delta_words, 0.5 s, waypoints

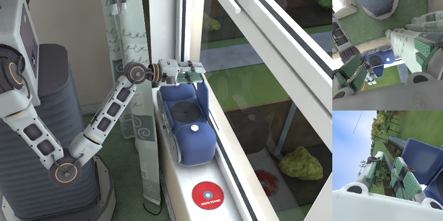R 108 775 976, 95 20 24, -19 98 -4, 30. L -175 572 1099, 0 100 0, -24 0 97, 112. Camera 1101, 0 70 71, 100 1 0

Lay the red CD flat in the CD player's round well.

R left 41 down 9 near 68 tipnear 1 cw 2 tipleft 5 close 7 L left 1 near 1
